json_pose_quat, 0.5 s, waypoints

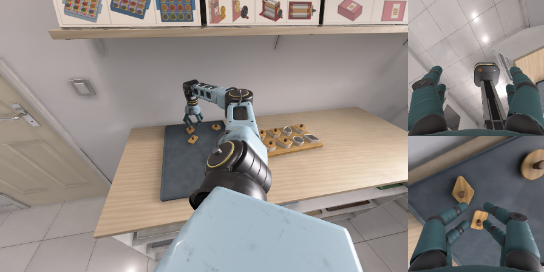R 361 -677 83, 0 1 -100, -99 -15 0, 25, tips 19 -20 131, 19 21 131, -19 20 131, -19 -20 131. L 545 190 311, 0 0 -100, 0 -100 0, 112, tips 19 66 131, 19 -66 131, -19 -66 131, -19 66 131. Base. Head -70 42. Camera 82 -81 578, 25 -70 -67, -94 -34 0
{"right": {"position": [0.361, -0.677, 0.083], "rotation": [0.004, -0.758, 0.652, 0.005], "gripper": 0.025, "thumb": [0.019, -0.020, 0.131], "index": [0.019, 0.021, 0.131], "middle": [-0.019, 0.020, 0.131], "ring": [-0.019, -0.020, 0.131]}, "left": {"position": [0.545, 0.190, 0.311], "rotation": [0.001, -1.000, 0.000, 0.001], "gripper": 0.112, "thumb": [0.019, 0.066, 0.131], "index": [0.019, -0.066, 0.131], "middle": [-0.019, -0.066, 0.131], "ring": [-0.019, 0.066, 0.131]}, "base": [0.000, 0.000, 0.000], "head": [-1.226, 0.733]}

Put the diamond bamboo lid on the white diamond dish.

{"right": {"position": [0.395, -0.673, 0.063], "rotation": [0.000, -0.795, 0.607, -0.001], "thumb": [0.019, -0.021, 0.131]}, "head": [-1.225, 0.733]}
